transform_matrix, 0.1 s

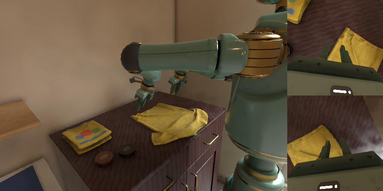R 548 -126 119, 40 -11 -91, -26 -97 0, 33. L 547 188 119, 40 10 -91, 26 -97 1, 33. Base. Camera -78 726 487, 69 -63 -35, -69 -72 -6
right matrix: 0.879 -0.258 0.401 0.548 -0.234 -0.966 -0.109 -0.126 0.415 0.002 -0.910 0.119; gripper: 0.033
left matrix: 0.879 0.262 0.399 0.547 0.241 -0.965 0.102 0.188 0.412 0.006 -0.911 0.119; gripper: 0.033
base: 0.000 0.000 0.000

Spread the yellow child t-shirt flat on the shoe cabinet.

right matrix: 0.848 -0.154 0.508 0.587 -0.137 -0.988 -0.071 -0.112 0.512 -0.010 -0.859 0.108
left matrix: 0.848 0.159 0.505 0.587 0.146 -0.987 0.064 0.174 0.509 0.019 -0.861 0.107
